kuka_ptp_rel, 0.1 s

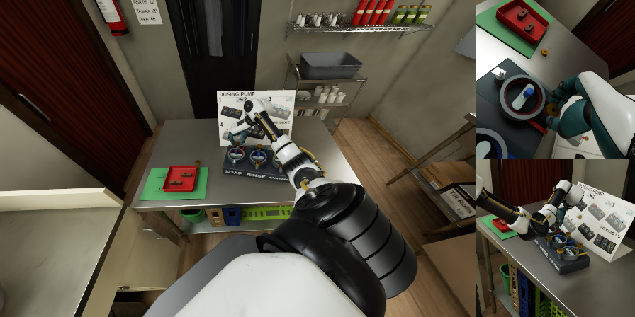R joints 26 41 79 67 -85 -52, 500 -431 105, -1 -1 -100, 68 73 -1, 17, tips 13 31 124, 24 63 125, 6 62 125, -10 40 59, -21 40 54. Torso joints 444. Base. Head -40 50. Camera 51 -56 682, 49 -41 -77, -64 -77 0

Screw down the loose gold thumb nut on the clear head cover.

PTP_REL {A1 -3.33, A2 -0.21, A3 4.47, A4 -6.33, A5 3.55, A6 11.99}
GRIP(2.4)
SET_ring({ring_x 0.1, ring_y 0.9, ring_z -1.3})
SET_little({little_x -0.3, little_y 1.2, little_z -1.9})
